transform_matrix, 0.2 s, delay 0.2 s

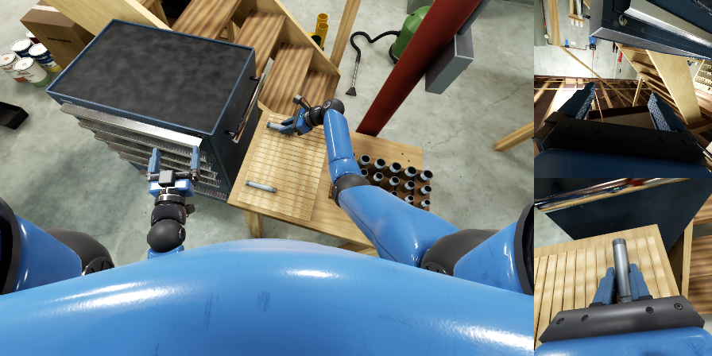R 651 -68 852, 21 68 -70, 96 -29 0, 26. L 398 244 1078, 99 9 -5, -9 100 0, 94. Base. Head 0 66. Camera 90 0 1601, 41 0 -91, 0 -100 0
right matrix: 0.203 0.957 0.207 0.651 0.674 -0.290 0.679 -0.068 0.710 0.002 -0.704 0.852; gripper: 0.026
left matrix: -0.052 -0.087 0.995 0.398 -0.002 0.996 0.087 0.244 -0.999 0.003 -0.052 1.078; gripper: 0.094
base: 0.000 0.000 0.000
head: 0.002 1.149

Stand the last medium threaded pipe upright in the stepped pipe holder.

right matrix: 0.135 0.969 0.205 0.627 0.815 -0.227 0.534 -0.086 0.564 0.095 -0.820 0.898; gripper: 0.015
left matrix: -0.051 -0.087 0.995 0.397 -0.002 0.996 0.087 0.244 -0.999 0.003 -0.051 1.078
